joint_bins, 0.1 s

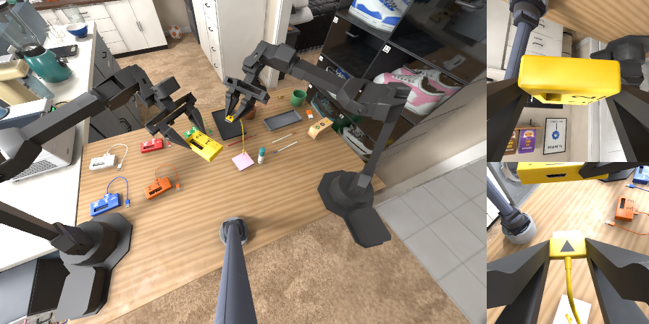R joints 41 19 68 54 94 95, 288 -54 289, -55 58 -60, 75 66 -5, 25. L joints 47 11 79 -127 -91 89, 222 58 289, -60 -54 -60, 67 -74 0, 54. Camera -93 -13 653, 51 -10 -86, -20 -98 0

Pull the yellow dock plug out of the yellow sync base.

127 127 132 131 124 128 57 126 127 129 128 128 128 172
